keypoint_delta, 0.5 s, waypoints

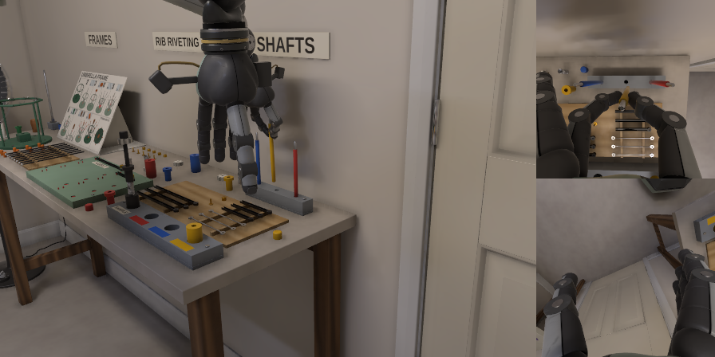R -55 190 633, 0 100 0, -33 0 94, 126, tips 0 -75 145, 23 74 147, 0 74 147, -23 74 147. L -5 272 1176, 27 92 28, 61 6 -79, 4, tips 0 11 144, 23 -93 137, 0 -11 146, -23 -93 137. Base. Camera 465, -1 32 95, 100 4 0

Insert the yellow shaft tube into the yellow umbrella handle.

R500502499 L438469403496500505501501497t500487494i500507505m500521490r500507505 B500500500
